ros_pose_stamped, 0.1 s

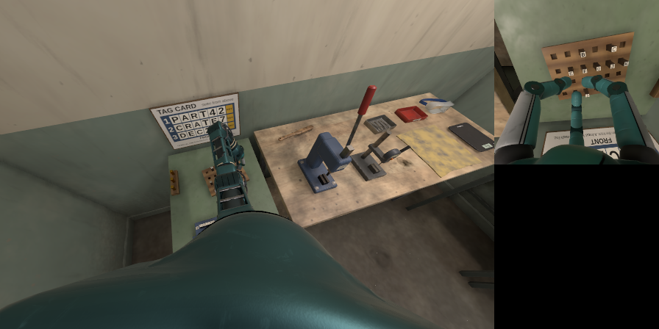R 544 137 129, -4 8 -100, 9 99 8, 20, tips 0 -18 152, 16 9 152, -16 9 153. Base. Camera 100 9 858, 53 7 -84, 12 -99 0
pose: {position: {x: 0.5444, y: 0.1366, z: 0.1292}, orientation: {x: -0.045, y: -0.998, z: -0.042, w: 0.020}}
gripper: {position: 0.0204}
thumb: {thumb_x: 0.0000, thumb_y: -0.0183, thumb_z: 0.1524}
index: {index_x: 0.0159, index_y: 0.0092, index_z: 0.1523}
middle: {middle_x: -0.0162, middle_y: 0.0094, middle_z: 0.1528}
base: {forward: 0.0000, left: 0.0000, turn_left: 0.000}

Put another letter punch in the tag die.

pose: {position: {x: 0.5540, y: 0.1356, z: 0.1313}, orientation: {x: -0.139, y: -0.989, z: -0.048, w: 0.012}}
gripper: {position: 0.0199}
thumb: {thumb_x: 0.0000, thumb_y: -0.0182, thumb_z: 0.1523}
index: {index_x: 0.0150, index_y: 0.0087, index_z: 0.1527}
middle: {middle_x: -0.0160, middle_y: 0.0089, middle_z: 0.1523}
